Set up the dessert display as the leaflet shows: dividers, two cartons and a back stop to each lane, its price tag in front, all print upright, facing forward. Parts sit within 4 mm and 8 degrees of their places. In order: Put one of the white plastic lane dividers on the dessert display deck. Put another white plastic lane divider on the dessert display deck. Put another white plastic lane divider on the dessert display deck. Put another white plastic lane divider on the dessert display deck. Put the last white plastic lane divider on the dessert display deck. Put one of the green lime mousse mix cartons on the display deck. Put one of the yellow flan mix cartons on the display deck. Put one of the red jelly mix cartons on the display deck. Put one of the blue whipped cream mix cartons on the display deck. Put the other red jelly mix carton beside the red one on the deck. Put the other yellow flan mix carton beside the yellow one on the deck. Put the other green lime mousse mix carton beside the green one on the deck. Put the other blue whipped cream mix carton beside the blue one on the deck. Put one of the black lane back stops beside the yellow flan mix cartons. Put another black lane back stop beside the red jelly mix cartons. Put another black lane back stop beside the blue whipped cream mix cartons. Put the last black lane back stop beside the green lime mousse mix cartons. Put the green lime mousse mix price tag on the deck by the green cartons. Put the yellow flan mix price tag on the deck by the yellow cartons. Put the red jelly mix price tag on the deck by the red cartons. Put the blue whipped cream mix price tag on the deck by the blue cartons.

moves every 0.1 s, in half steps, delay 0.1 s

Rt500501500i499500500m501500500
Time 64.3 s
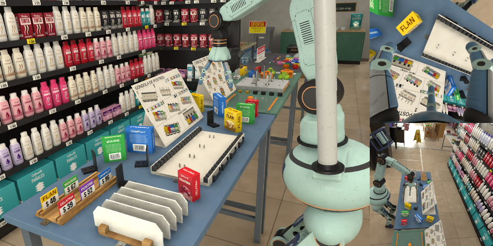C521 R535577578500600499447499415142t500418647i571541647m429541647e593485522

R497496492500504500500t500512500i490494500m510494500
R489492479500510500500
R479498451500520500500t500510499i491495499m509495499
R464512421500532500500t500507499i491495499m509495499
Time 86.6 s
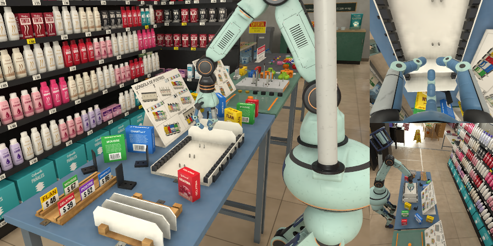C521 R517616540500600506446495584025t500479647i517510647m482510647e575491520

R442500374497500501500
R443502377496500500500
R443502377
R442502374
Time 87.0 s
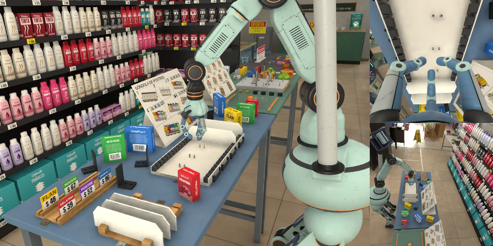C521 R506615517500600505446496584025t500479647i518510647m482510647e569493514

R443500377496498500500
R443500377
R443502377
R444502375497500501500
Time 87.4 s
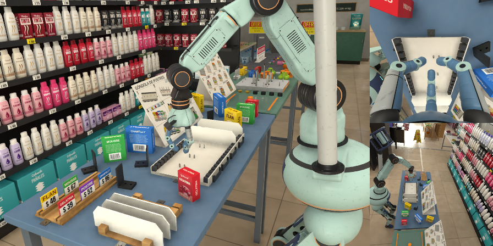C521 R491615487500600504445497583025t500479647i518510647m482510647e558500501

R443502377
R443502377496500500500
R444502375
R443502377
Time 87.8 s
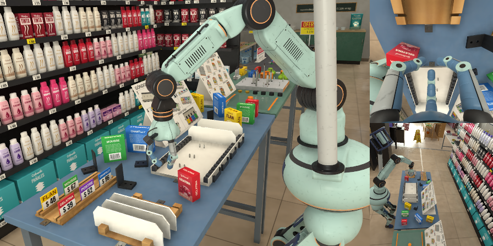C521 R479615460501600502445499584025t500479647i518510647m482510647e548510488

R444502379497498503500
R448504387
R452506397497500501500
R464514421497500501500
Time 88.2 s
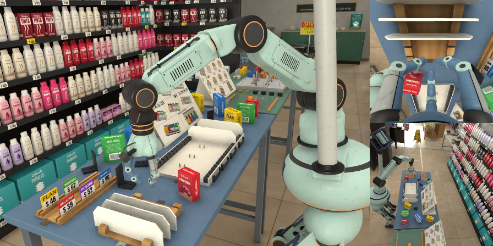C521 R467616436501600501444499583025t500479647i518510647m482510647e540527474

R476520452
R489514479
hold
hold
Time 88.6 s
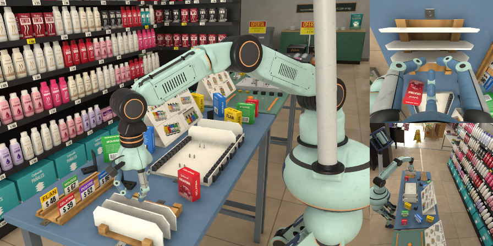C521 R464618429500600500444500583025t500479647i518510647m482510647e537534470

hold
R503510508497496501500
R508520514497492501500
R506530511
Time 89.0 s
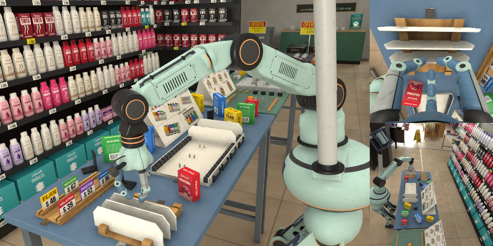C521 R465620430499600499442500581025t500479647i518510647m482510647e538532471

R503538503
R501540498
R499532497t500506500i496497500m505497500
R500518500
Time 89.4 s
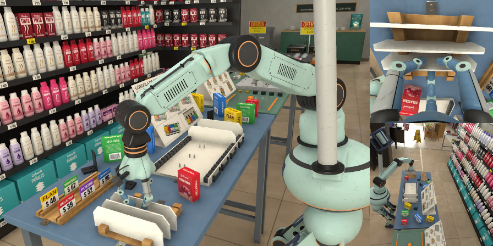C521 R465628431499600499442500581023t500481647i517510647m483510647e536535471

Rt500506500i496497500
Rt500506500i495497500m505497500
Rt500507499m505497500
Rt500508499i495497500m505497500
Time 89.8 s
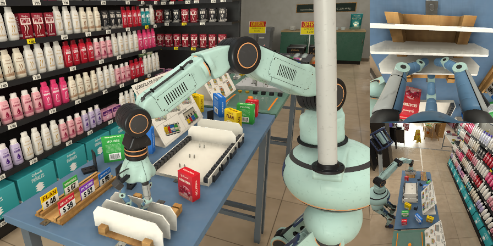C521 R465629430499600499442500581011t500486648i512507647m489506647e536535471

Rt500508499i499500500m505497500
Rt500508498m501499499
Rt500508496i493497496m507496496
Rt500515491i483491490m517490489
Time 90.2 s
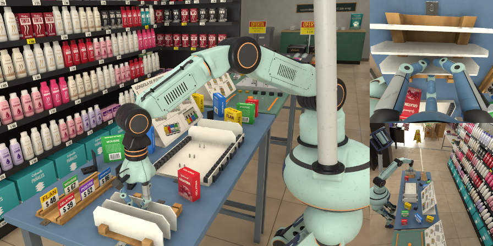C521 R465629430499600499442500581008t500489649i511506647m490506648e536535471

Rt500522486i475486482m525485481
Rt500523485i476488482m527484479
R500496504
R500476504m526485479
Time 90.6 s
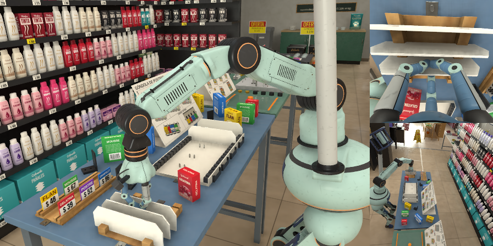C521 R465629430499600499442501581000t500491647i505500644m492505647e536535470

R500446504
R500412504
R503390510
R518398541501500498500i478491484
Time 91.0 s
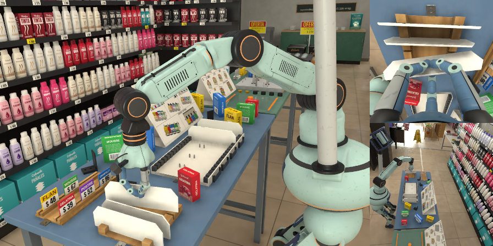C521 R465612432499600499441500581000t500492646i506500644m493506646e540528473

R536422579
R548452607
R555482623503502499500
R556502625503502497500
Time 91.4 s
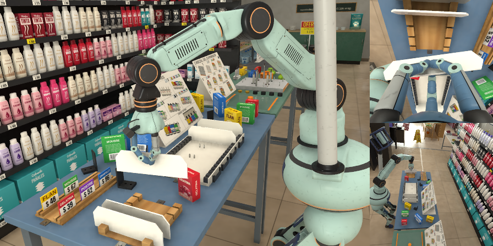C521 R475601452499600499442500581000t500492646i506500644m493506646e550509486

R556508625
R556510625
R556508625503502497500
R555508623
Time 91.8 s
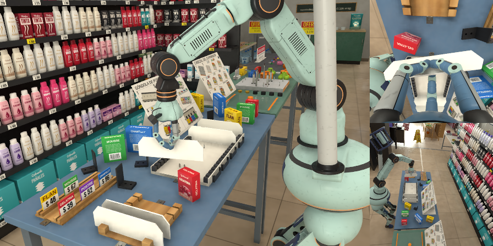C521 R486603476500600500442500582000t500492646i506500644m493506646e558500497

R555510623
R558510626503502499500
R557508623504502500500
R554512620
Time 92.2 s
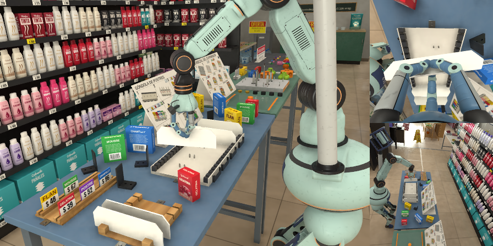C521 R501605506500600501444499583000t500492646i506500644m493506646e570492510

R552520615503500497500
R542534596503502497500
R530546572
R517554539
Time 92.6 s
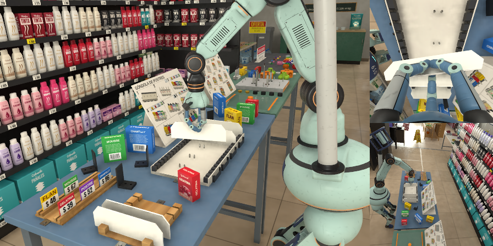C521 R510612527501600502444499583000t500492646i506500644m493506646e573491517

R506552513
R500532500
hold
Rt500518489i481493487m522485483
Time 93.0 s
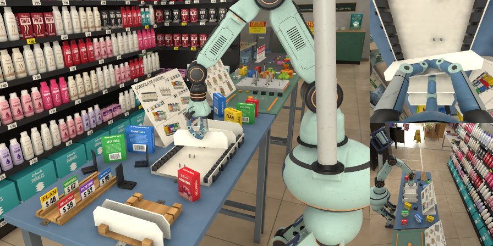C521 R511619528501600503445498583000t500492646i506500644m493506646e569494518

R500500500t500515491i485495490m518487487
R500502500500502500500
R504506495499510504500
R508512490498518506500i485495491
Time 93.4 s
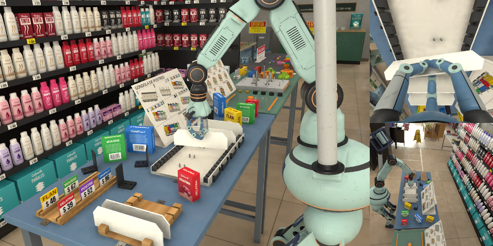C521 R511620528501600503447498585000t500492646i506500644m493506646e569494518

R506518491497514503500
R501522496
R496516500499502497500
R494508504
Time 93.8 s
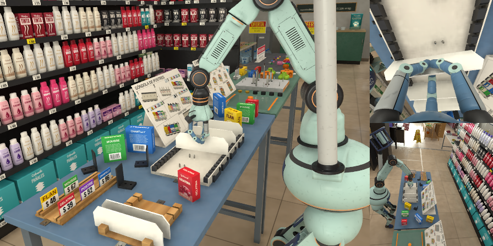C521 R512623527500600501453499588000t500492646i506500644m493506646e567495518

R497512503499500502500t500517490i482493489m520486485
R500520500500498504500t500519488i480492486m522485482
R503528499502498505500t500521486i478491484m524484480
R505534498503500503500t500521487m524484481
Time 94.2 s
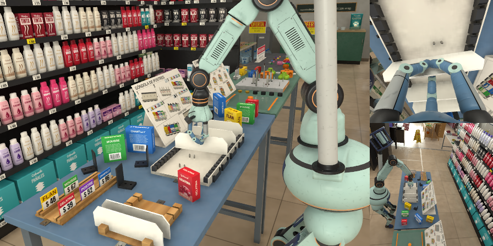C521 R511624527498600502453498588000t500492646i506499643m494506645e567495518

Rm523484482
R503520499
hold
hold
R502506501
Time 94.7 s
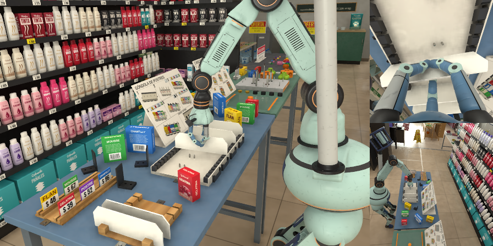C521 R512626527496600503453496588000t500492646i506499643m495508644e566495518

R502494501
R502482501
R500476500t500518489i481493487m519484485
R500482500t500515491i485496491m515486489
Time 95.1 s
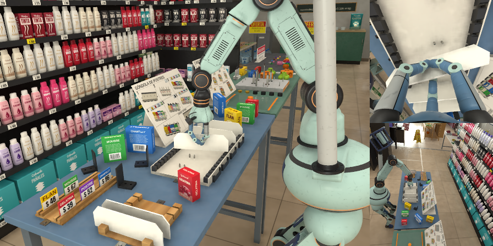C521 R512623527497600503453496588000t500492646i506499643m495508645e569494518

hold
hold
hold
R499500502502512501500
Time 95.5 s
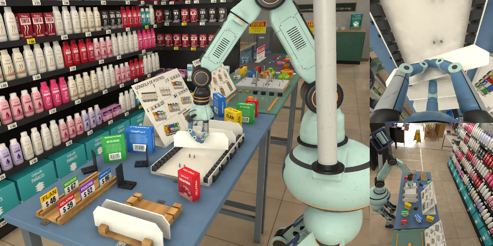C521 R512622527497600503453496588000t500492646i507499643m495508645e569494518

R497500503504524500500
R496500505507528498500
R496500505506526500500
R497498503504516501500
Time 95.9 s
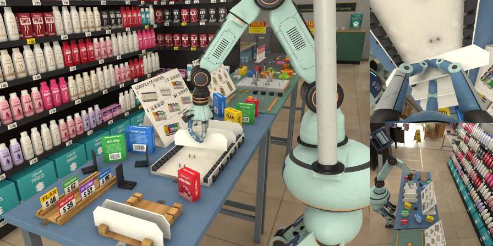C521 R511622528498600507470493595000t500492646i507499643m495508645e568494517

hold
R500500500500502500500
hold
hold
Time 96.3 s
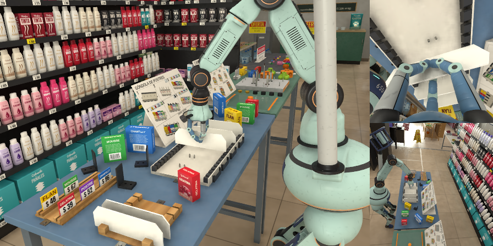C521 R511622528498600508473492596000t500492646i507499643m495508645e568494517

R501506498498500495500
R503514499497500492500
R502518501
R500516500499500497500
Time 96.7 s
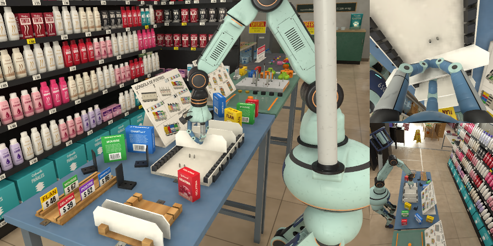C521 R511625528502600506473495596000t500492646i507499643m495508645e565496518

R497510501t500516491i483495490m517485487
R495506502t500518489i481494488m519484485
R497508503501500503500t500520487i479493485m521483482
R500514500500500504500t500521487i478492484m522482481
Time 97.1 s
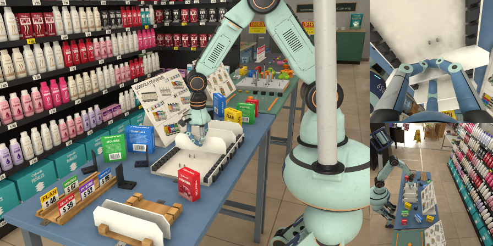C521 R511627528502600506473495596000t500492646i507499643m495508645e563497518

R503520497502500505500
R505520498502500505500
R503514499t500518488i480494487m519484484
R500504500t500515491i484496491m515486488
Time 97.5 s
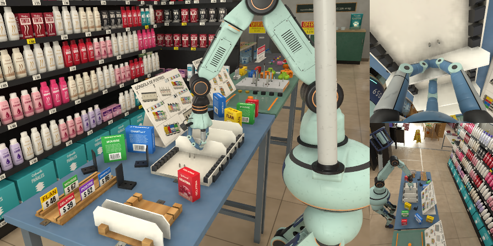C521 R511631528499600507473493596000t500492646i507499643m496508645e562498518

Rt500516491m516485488
Rt500518489i481494488m518484485
Rt500521487i477492484m522482481
hold
Rt500516491i483494489m517486487
Rt500505497i494498497m506495496
Rt500499500i501501500m499500500
Rt500497500i503502500m497501500
Rt500498499i502502500m497501500
Ri501501500
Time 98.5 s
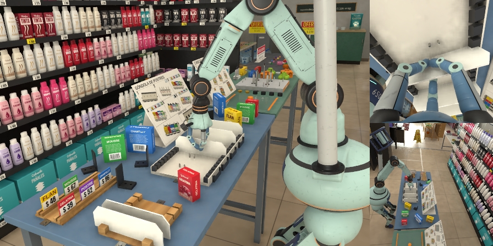C521 R511631528498600507473493596005t500488647i509499643m493510645e562498518

R500500500500498500500t500494500i504504501m495502500
R502500501500482500500t500492500i508508502m491502500
R502500501500466500500i508509503m492501501
R500500500500460500500i505506502m494500501
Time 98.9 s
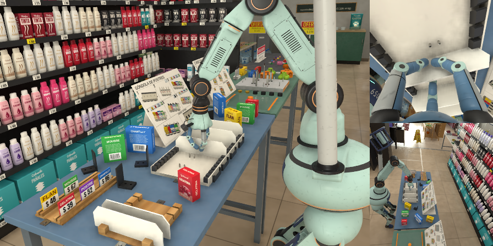C521 R511631528498600507468493595014t500483647i512503644m489511645e562498518

R500496500500462500500i502503501m497499501
R502476501500476500500i501502501
R500454500
R499438497
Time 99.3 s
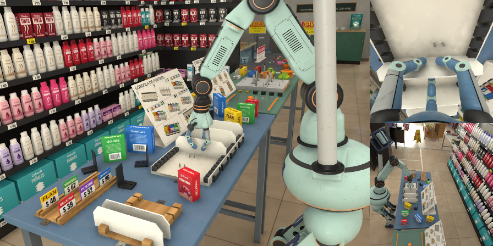C521 R511627528496600506445493583024t500480646i517509646m483510646e567495518

R494436487t500499500m499500500
R477454450
R457480408499500497500
R446496386
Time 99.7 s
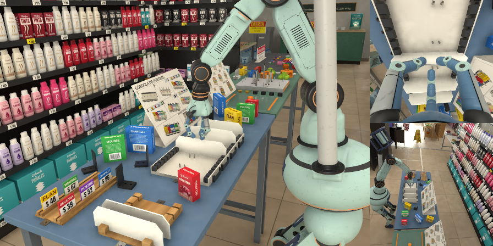C521 R508616521496600506445493583025t500479646i517510647m482510646e570492513

R442500379496500499500
R443500377
R443500377
R443502377496500499500
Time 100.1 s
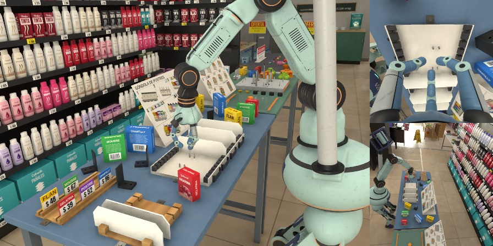C521 R496615495498600505445494583025t500479646i517510647m482510646e560498503

R443502377
R442500379496500500500
R442500379496500500500
R444502379
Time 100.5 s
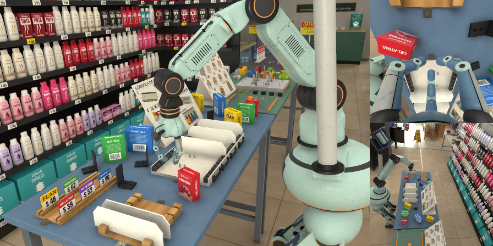C521 R483615468499600504445496583025t500479646i517510647m482510646e550508491

R444502379496500500500
R443502377496500500500
R444502379
R446504386497500501500
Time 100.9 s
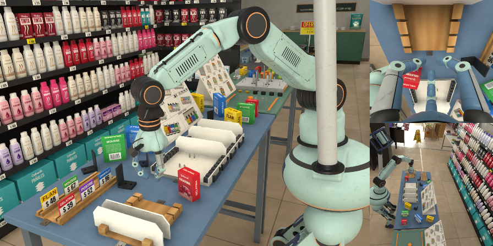C521 R472615445500600502445498583025t500479646i517510647m482510646e543519480

R450506397496500500500
R463514423
R477520454
R488514480
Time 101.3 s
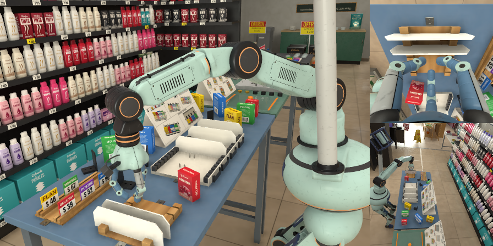C521 R461617423500600500445500583025t500479646i517510647m482510646e535543465

hold
hold
R500500500
R500502500
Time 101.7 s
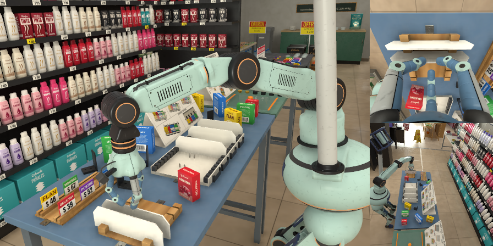C521 R460618421500600500445500583025t500479646i517510647m482510646e535545464

R504516500
R507534498
R505542498
R503540499t500504500i495498500m504498500
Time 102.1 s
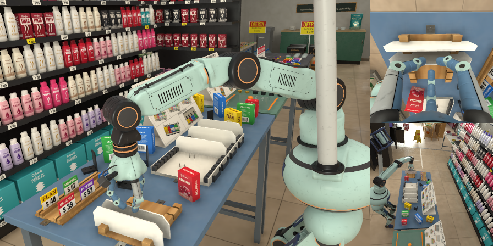C521 R461622421500600500445500583025t500479646i517510647m482510646e535545464

R500524500500498500500
Rt500504500i495497500m504498500
R499500502500500500500t500504500i495497500m504498500
Rt500504500i495497500m504498500
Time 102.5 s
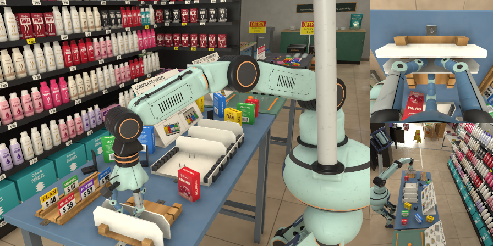C521 R461628421500600500444500583016t500483646i513508647m486508647e534546464

R500500500t500504500i495497499m504498500
Rt500504500i495497499m504497500
Rt500504500i495497500m505497500
Rt500504500i499500500m500500499
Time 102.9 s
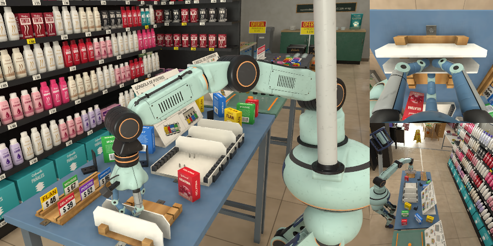C521 R461628421500600500444500583007t500488646i509505647m489506647e534546464

Rt500505500i500501499
Rt500505500
Ri498499499m502499499
Rt500507496i489493494m512493494
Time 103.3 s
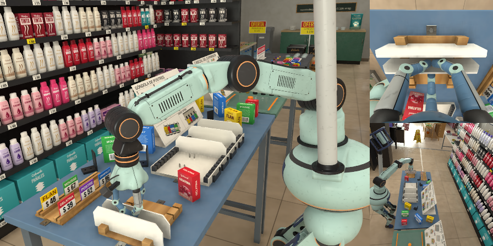C521 R461628421500600500444500583005t500492647i508505647m488507647e534546464

Rt500514490i479488486m521488487
R500496500t500519486i474485479m527484480
R500478500
R500452500
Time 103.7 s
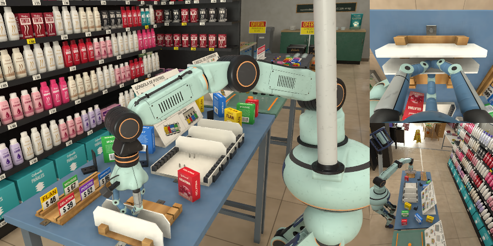C521 R461627421500600500444500583000t500494645i505503645m490506646e535546464

R502422505
R506402517
R522414554
R540440591
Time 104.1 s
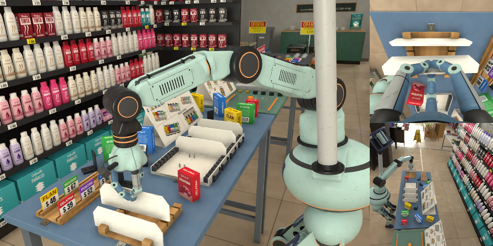C521 R463610424500600500444500583000t500494645i505503645m490506646e538533469

R552464613501500498500
R554480620
R554490620503500497500
R554494620
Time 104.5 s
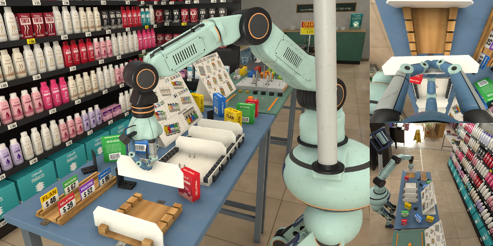C521 R474603448500600500444500583000t500494645i505503645m490506646e549510485

R554494620
R552494619
R553494622503500497500
R553494622
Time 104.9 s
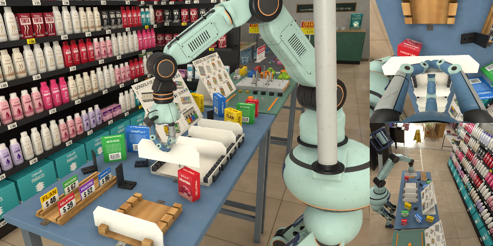C521 R484602470500600501444499583000t500494645i505503645m490506646e557501496

R551496621
R550502619503500499500
R547512609
R541526591503500497500
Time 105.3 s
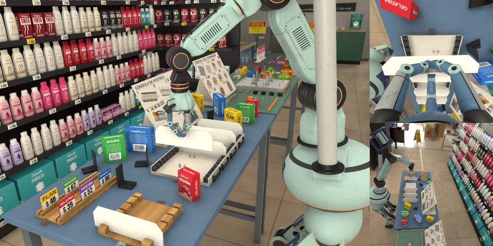C521 R496602496501600502445499583000t500494645i505503645m490506646e568493507

R527548562
R514568536
R505568515
R500554504
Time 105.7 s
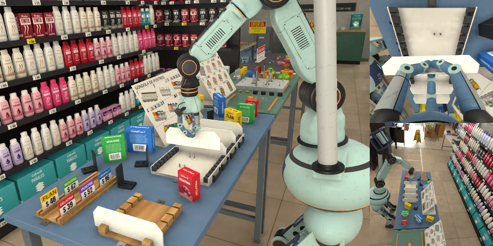C521 R503612511502600503445499583000t500494645i505503645m490506646e568493511

R500530500
hold
hold
hold
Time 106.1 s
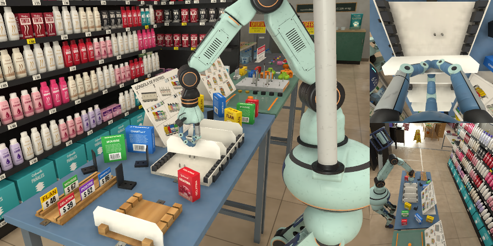C521 R503619511502600503445498583000t500494645i505503645m490506646e564496512

R499504497499502502500
R496508494497502501500
R497512497498502499500
R498516499
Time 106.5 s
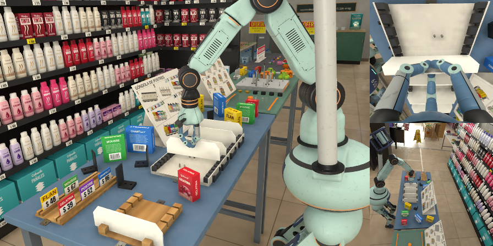C521 R503620511501600502445499584000t500494645i505503645m490506646e563496512

R497512501
R495506502
R497508501
R501514498501500503500
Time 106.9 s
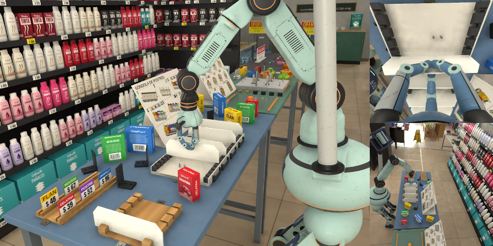C521 R502623511502600502446499584000t500494645i505503645m490506646e561498512

R503520497502500505500
R505520498502500505500
R503512499
hold
